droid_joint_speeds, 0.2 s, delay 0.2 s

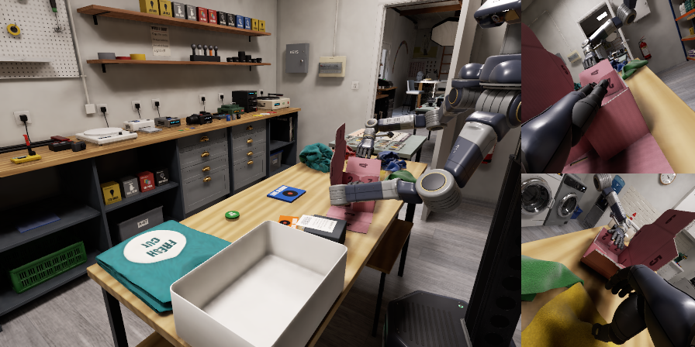R joints 74 62 -91 67 119 -82 -99, 430 -307 876, 3 28 -96, 9 95 28, 60, tips 15 9 124, 21 84 125, 4 84 125, -12 84 122, -28 87 109. L joints 45 47 -88 56 123 -74 -95, 432 74 817, -21 -49 -85, -2 87 -50, 30, tips 56 -104 74, 27 -143 97, 4 -153 102, -18 -145 97, -39 -121 86. Torso joints 614. Base. Camera 384 1221 1336, 36 -87 -33, -93 -38 -1

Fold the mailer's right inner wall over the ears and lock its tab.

[-0.06, -0.20, 0.01, 0.04, 0.12, 0.07, -0.01, 0.42, 0.000, 0.020, 0.000, 0.000, -0.010, 0.001, 0.000, -0.005, 0.000, 0.000, -0.011, 0.000, 0.000, -0.015, 0.000, 0.00, 0.00, 0.00, 0.00, 0.00, 0.00, 0.00, 0.70, 0.000, 0.000, 0.005, 0.000, 0.000, 0.000, 0.000, 0.000, 0.000, 0.000, 0.000, 0.000, 0.000, -0.006, -0.001, 0.000, 0.000, 0.000, 0.00]
